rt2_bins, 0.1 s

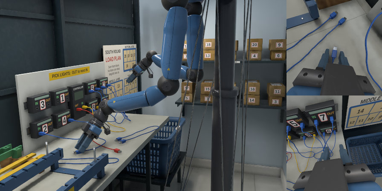R 504 -304 248, 71 0 -71, -1 -100 0, 34. L 496 356 23, 39 51 -77, 79 -61 0, 34. Base. Camera -189 1410 495, 33 -93 -19, -94 -33 -3

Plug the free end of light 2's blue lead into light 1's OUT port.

0 128 128 128 128 128 128 163 128 128 128 128 128 128 255 128 128 128
